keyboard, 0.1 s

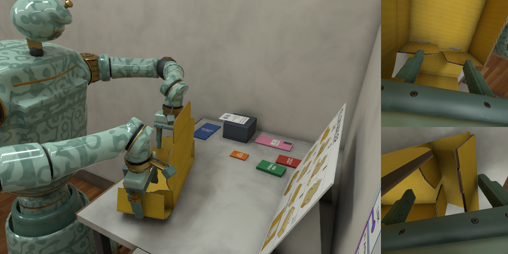R -116 496 596, 4 98 21, -23 21 -95, 109. L -68 476 831, -9 99 -6, -97 -7 23, 68. Base. Camera 1335, 0 43 90, 100 -1 0

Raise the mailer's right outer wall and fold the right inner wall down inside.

R> f12 x1
